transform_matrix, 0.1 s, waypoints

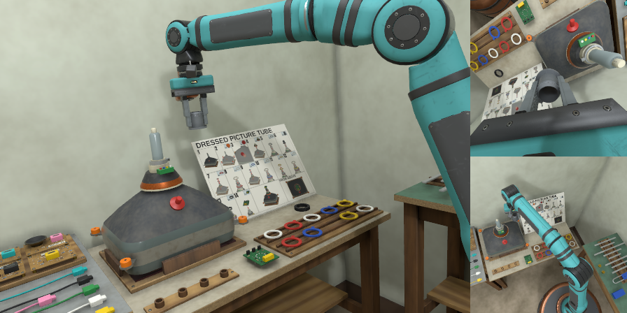R 722 337 343, 0 -1 -100, 9 100 -1, 35. Camera -206 680 433, 88 -43 -20, -45 -89 -10
matrix: -0.996 0.089 0.002 0.722 0.089 0.996 -0.007 0.337 -0.003 -0.006 -1.000 0.343; gripper: 0.035

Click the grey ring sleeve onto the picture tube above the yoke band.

matrix: -0.975 0.223 -0.005 0.722 0.223 0.975 0.001 0.369 0.005 0.000 -1.000 0.364; gripper: 0.026
